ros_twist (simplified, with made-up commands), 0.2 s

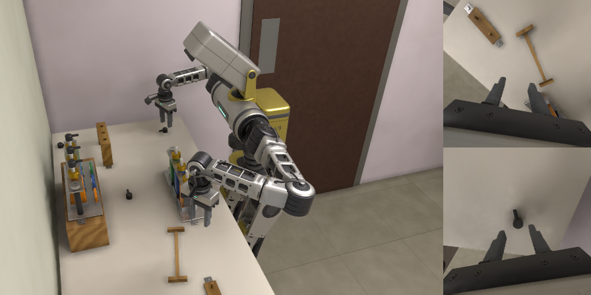R 225 -456 902, 0 0 -100, 38 -93 0, 47. L 300 344 1023, 0 1 -100, 60 -80 -1, 47. Base. Camera 600 1325 1983, -29 -78 -56, -95 33 3

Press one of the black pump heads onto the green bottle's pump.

right_twist: {linear: {x: 0.000, y: 0.000, z: 0.000}, angular: {x: 0.00, y: 0.00, z: 0.00}}
right_gripper: {position: 0.047}
left_twist: {linear: {x: 0.000, y: 0.000, z: 0.000}, angular: {x: 0.00, y: 0.00, z: 0.00}}
left_gripper: {position: 0.047}
cmd_vel: {linear: {x: 0.000, y: 0.000}, angular: {z: 0.00}}
